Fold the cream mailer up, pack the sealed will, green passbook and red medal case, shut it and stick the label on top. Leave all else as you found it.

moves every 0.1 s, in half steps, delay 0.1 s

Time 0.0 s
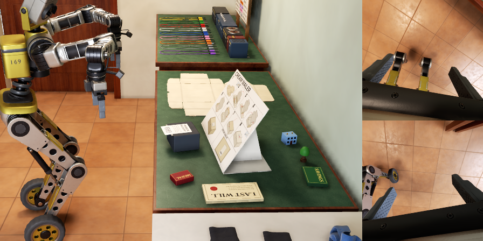C526 R426672624500600500534500406110e426629695 L423683788500600500534500406110e385634849

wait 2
R497500499499500503500
R493498498497500505500
R488496495495502510500
R486494494493502513500
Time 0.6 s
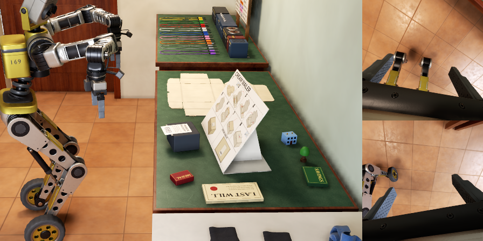C526 R424672624496600498533499406110e426630696 L423683788500600500534500406110e385634849

R482492491493502517500
R476488491489504520500
R474484489487504525500
R472480490485504528500
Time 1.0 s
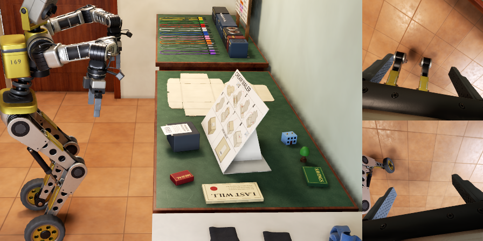C526 R420669622482598491531497405110e427634697 L423683788500600500534500406110e385634849

R469476489482506531500
R467470489481506535500
R468462491478506538500
R469456493475508541500e507550502
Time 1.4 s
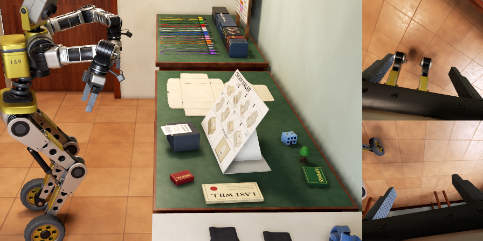C526 R413663619458588479529491405110e429640698 L423683788500600500534500406110e385634849

R474448496472508544500
R477442501470510547500
R483434507467510548500
R491428513463508551500
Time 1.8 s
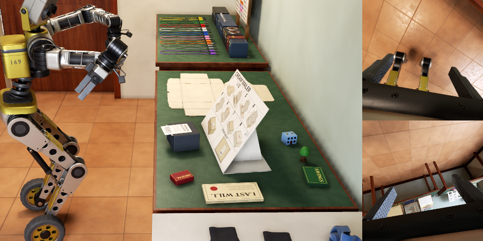C526 R408651620430563466527479406110e430652699 L423683788500600500534500406110e385635849

R503422522460508554500
R516420533457510557500
R530420543453510558500
R544424555449508560500
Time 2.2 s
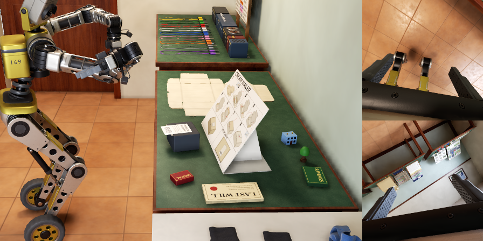C526 R411634626411517458533463413110e429665700 L423683788500600500534500406110e385635849

R557430570447506558500
R572442585444504561500
R588458601440502563500
R600480614436498564500
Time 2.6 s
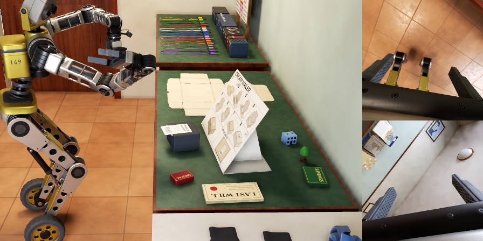C526 R426621644415460466552449431110e424680700 L423683788500600500534500406110e385635849

R608504628434496564500
R614534641430492565500e454570493
R612568654426490567500e448568493
R596584661425494561500e451558490
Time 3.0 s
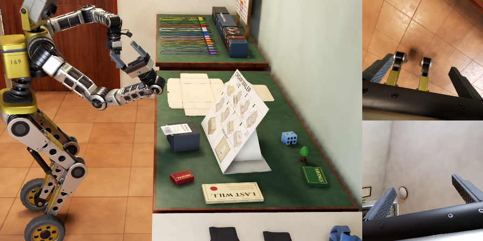C526 R450628674447415495579453462110e414696698 L423683788500600500534500406110e385634849

R566570651427508541500e467534487
R541548634431518521500e487512485
R531542620434522510500e497500484
R530552612433522506500e498496486
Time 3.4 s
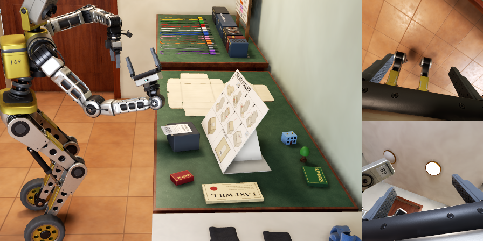C526 R461641703468415543587456477110e409700696 L423683788500600500534500406110e385635849

R530568604432520504500e500494487
R528584592430520503500e500496487
R529596579430518503500e498496486
R525604568428518497500e502492485
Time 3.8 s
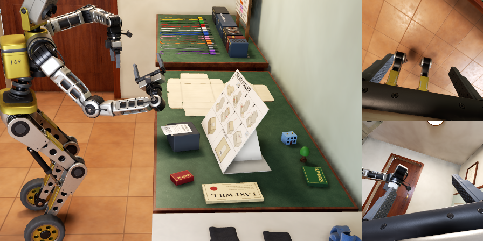C526 R467658724479447582586450489110e409700694 L423683788500600500534500406110e385634849

R516580558432520469500e508482479
R499522544447518429500e517470474
R483470534465510400500e520462471
R475452529477500392500e520458471
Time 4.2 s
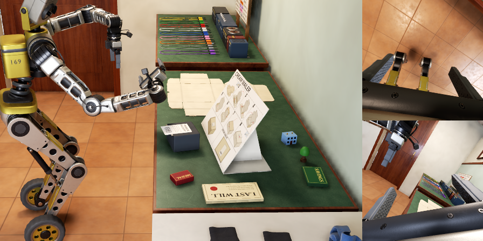C526 R468665734479491597555417505110e412694689 L423683788500600500534500406110e385634849

R470454526483492392500e518458471
R468460525487486395500e515460472
R466468525487480397500e513460473
R465476523488476399500e510460472
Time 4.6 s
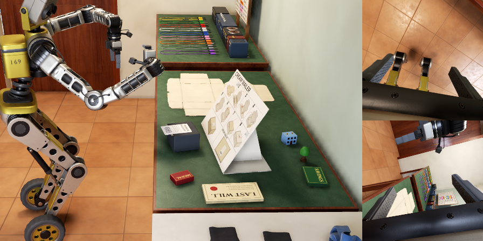C526 R461657740475522594480403517110e415685683 L423683788500600500534500406110e385634849

R464482519487472404500e506462473
R465488515488468407500e504462474
R464494513487462412500e502462474
R466500511487458416500e500462473
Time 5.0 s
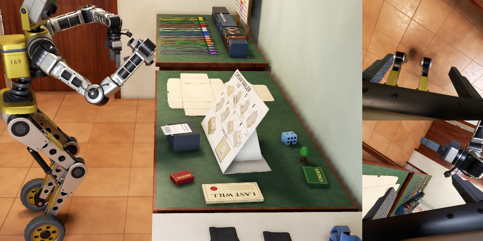C526 R453654743478547585420441512110e416677677 L423683788500600500534500406110e385634849

R466504506485456419500e498464473
R468508504487454423500e496466474
R469512501486452429500e494468475
R470516497484450436500e492470475
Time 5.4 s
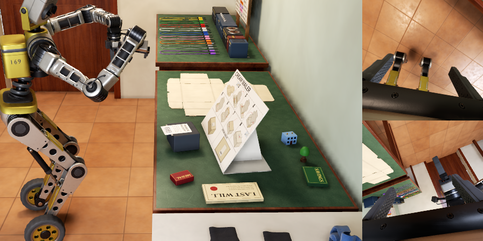C526 R446656744484567572401495484110e416670672 L423683788500600500534500406110e385634849

R471518494484448440500e493470477
R473522494485448444500e491472478
R476528491482450449500e489476478
R483538486480452454500e487476477
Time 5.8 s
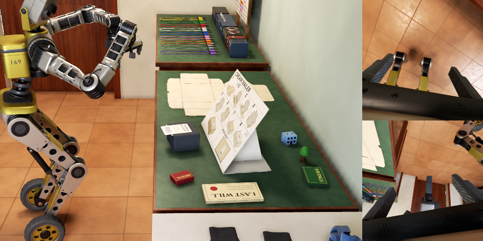C526 R441661743491581558420529448110e414664667 L423683788500600500534500406110e385634849

R490550482476454461500e487480479
R497560476474456468500e488484483
R500562473473458473500e489486485
R499560469474458477500e486486483
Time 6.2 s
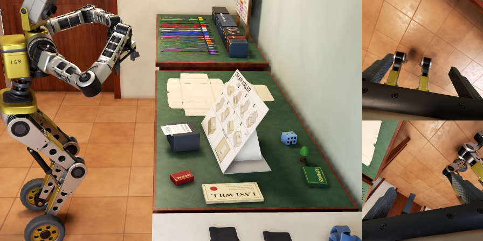C526 R439673738497592540450533420110e411660663 L423683788500600500534500406110e385635849

R496556468475460480500e487486485
R494552468478460484500e484486482
R494546468479462488500e487488485
R492542469480464489500e487490485
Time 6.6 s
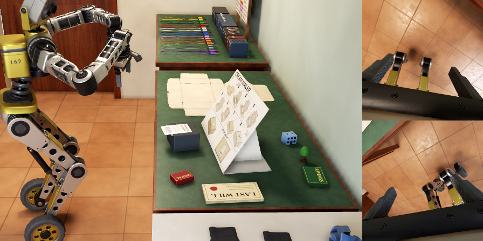C526 R439684731499597523480523405110e408657659 L423683788500600500534500406110e385634849

R492540469481466491500e491494490
R493536471484468495500e488494487
R492532473486470496500e488494487
R490528474486474496500e488490487
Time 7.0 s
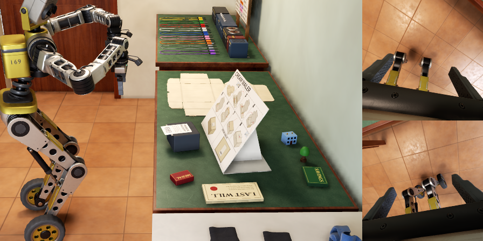C526 R437692725500599511505511401110e405656657 L423683788500600500534500406110e385634849

R490524476489476497500
R492520480489478499500
R493520483492482500500
R495516485494486500500
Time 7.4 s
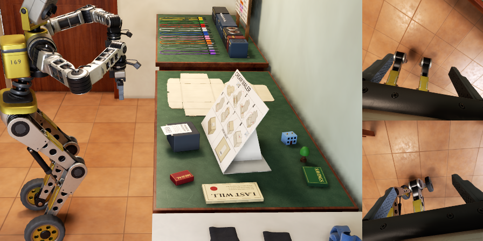C526 R435697721500600504521503402110e404655655 L423683788500600500534500406110e385634849

R494512487494488500500
R495510491496490499500e497492499
R498506494498494501500
R499502496498496501500
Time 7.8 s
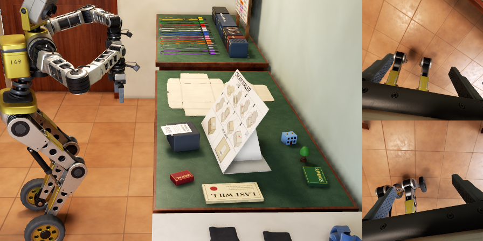C526 R434699719500600500528500404110e403654654 L423683788500600500534500406110e385634849

hold
R500500500500500500500
R500500500
hold
R496502508500500500460 L496502508500500500460
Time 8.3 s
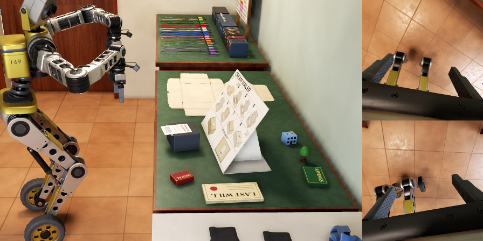C526 R434699718500600500529500404110e403655654 L423683788500600500534500406110e385634849

R484510536500502500460 L481514539500502500460
R470518566500502500460 L466526573500502500460
R465522582500500500460 L458532588500502500460
R465522582500500500460 L456532587500502500460
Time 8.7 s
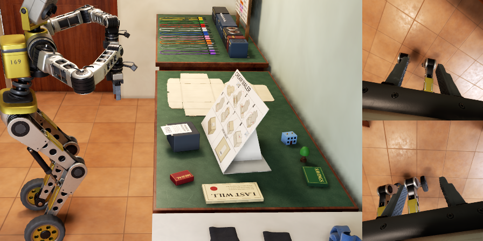C526 R429702730500600500528500404035e410658661 L417688801500600500533500406030e378638861

R464522580500502500465 L458530586500502500470
R466520573 L456530589501502502500e433516569
R480510544 L456530589501502502500e428514564
R494504514 L458530586500502500500e422514560
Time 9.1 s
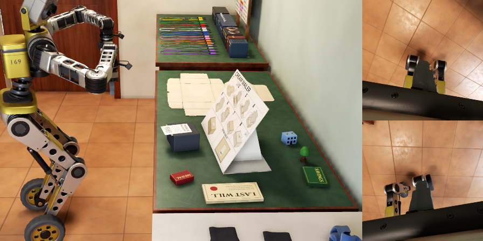C526 R423706744500600499527500404000e419662673 L408694819500600500531500405000e363642876

R500500500 L458530586500502500500
L458530586501504502500
L458530586
L458530586
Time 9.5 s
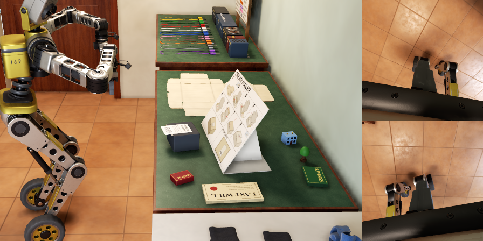C526 R423706744500600500527500404000e418662673 L399701838500600500529500404000e345646887

L456532587500502500500
L462528579502504499500
L477516547
L493504517
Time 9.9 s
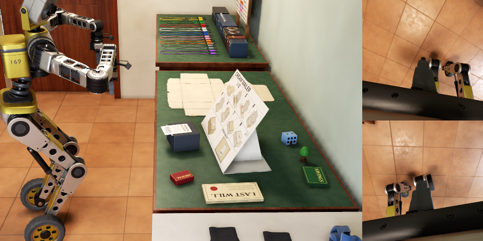C526 R422706744500600500527500404000e418662673 L391706853500600500527500404000e330649891

hold
hold
B501500500
B506500498
B515500494
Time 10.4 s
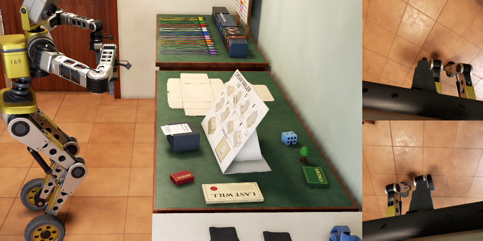C526 R423706744500600500527500404000e419662673 L392706853500600500527500404000e330649891

L502502499 B527500490
B537500487
B546499484
B554499481
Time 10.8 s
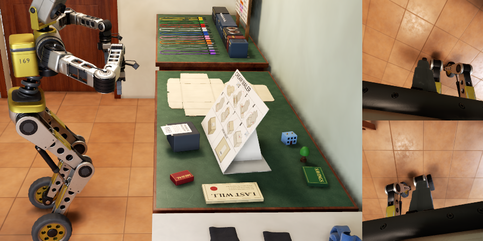C526 R436706745500600500524500403000e429662674 L409706856500600500524500403000e349649896

B560499478
B564499476
L502500499 B567498475
B569498475
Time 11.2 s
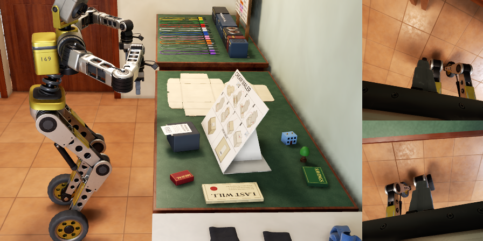C526 R461706746500600500517500401000e449662676 L441706858500600500517500401000e384649902

B569498476
B566499476
B562499477
B557499479
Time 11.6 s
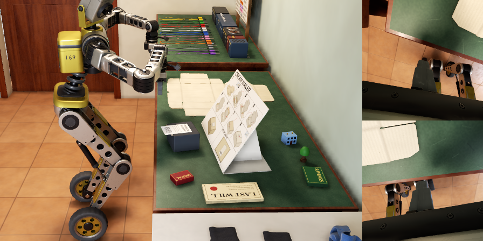C526 R486706745500600500510500400000e470662676 L475706858500600500510500400000e421649906

B551499482
L498500501 B542499485
B533499488
B523500492
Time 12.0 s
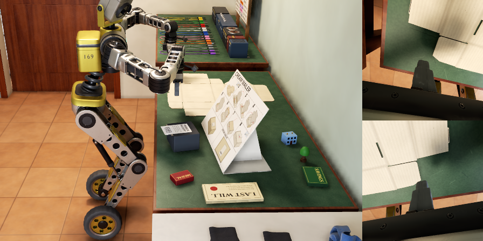C526 R504706743500600500505500400000e483662675 L497706857500600500505500400000e446649907

B512500495
hold
L497498499
hold
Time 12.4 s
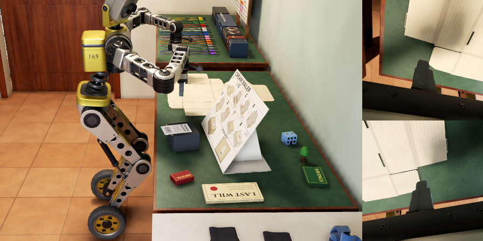C526 R506706743500600500504500400000e485662675 L501706856500600500504500400000e450649907

hold
hold
hold
R496540493500502500500 L508540493500502500500
R496580489500504500500 L513578487500504500500
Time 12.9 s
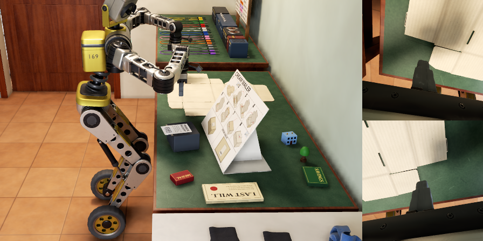C526 R506709742500600500504500400000e485663674 L501709856500600500504500400000e451650907

R495586491 L511586487
R496566498 L505568492500502500500
R498546501 L501548497
R501532502 L502532499
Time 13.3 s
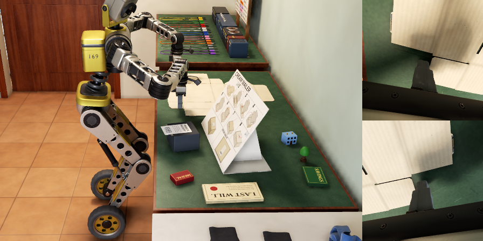C526 R505724741500600500503500400000e482669673 L503724854500600500502500400000e454656905

R500518500 L500516500
L500506500
hold
hold
R500504512 L500504488
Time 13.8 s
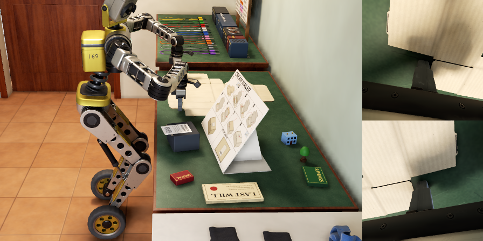C526 R505725741500600500503500400000e482669673 L503725854500600500502500400000e454656905

R501500521 L499500479
R499486522 L499486479
R500472512 L500470488
R500458512 L500458488
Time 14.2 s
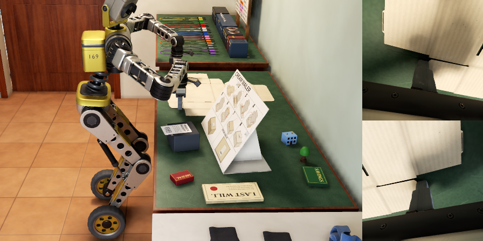C526 R505723744500600499502499400000e484669675 L503723851500600501502501400000e456656904

R500454519 L500454481e508478498
R500450528 L502450471
R500450539 L501450462
R499456549 L502456452
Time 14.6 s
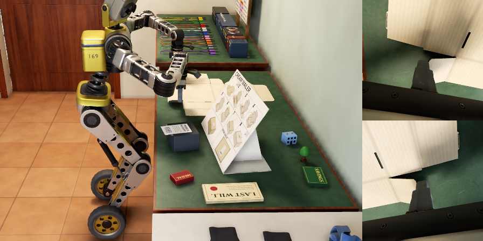C526 R505713748500600499502499400000e489666679 L503712847500600501502501400000e459651903

R499464557 L501464443
R499474566 L502476436
R500486570503500501500 L501484432497500499500
R499500573507500500500 L501494432495500499500
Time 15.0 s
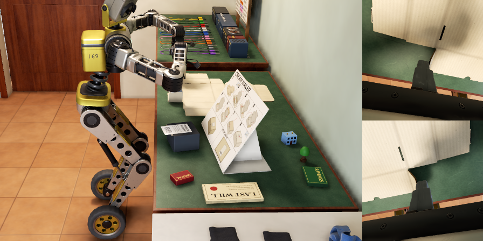C526 R505706761500600500502500400000e497665691 L503706834500600500502500400000e468650897

R500514570509500499500 L501506432491500501500e539502468
R500528563509500499500 L502520436491500501500e533504473
R499538554509500499500 L502530445490500499500
R500550539510500501500 L502542460490500499500
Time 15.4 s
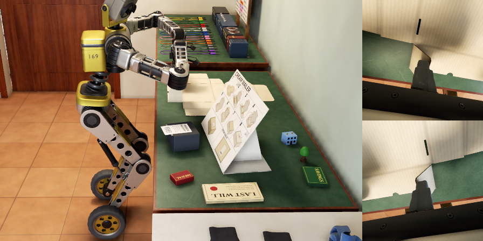C526 R504710774500600506502506400000e501669700 L503710821500600494502494400000e475651891

R499550531510500501500 L502550471488500500500
R499550517507500500500 L500552484491500501500
R500546507507500500500 L499546494493500500500
R501538497506500499500 L500538500493500500500
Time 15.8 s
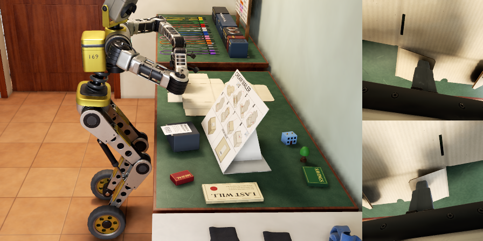C526 R504720779499599512502512401000e499675701 L504720817500599488502488401000e476658890

R500524496506500499500 L500524504
R500476500500500500500 L501476502500500500500
R505428501494500501500 L505430501506500499500
R521408492491500501500 L521408511509500499500
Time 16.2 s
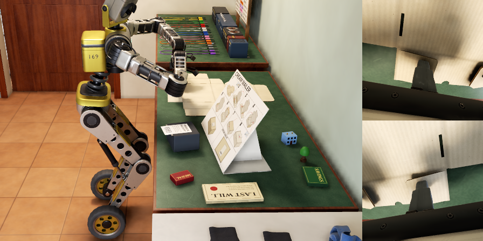C526 R505716778499599513502513401000e500673700 L504716817501599487502487401000e475656890

R539416475490500499500 L538416524510500501500
R559436458490500499500e506468499 L557436541510500501500e503460498
R571458447491500501500e497462476 L568458555508500502500e497470499
R576486439494500501500 L573484564507500500500
